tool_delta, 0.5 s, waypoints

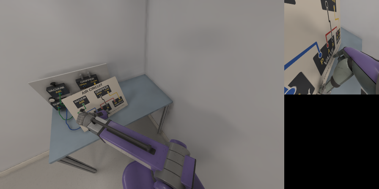R -330 737 446, -18 96 20, 74 0 68, 66, tips 14 -11 122, 16 103 119, 6 37 86, -9 32 79, -18 33 71. Base. Camera 775, 0 72 70, 100 0 0

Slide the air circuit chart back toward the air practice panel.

R506507503500500501497t503504500i501501500m500500500r500500499l500500500 B500500500
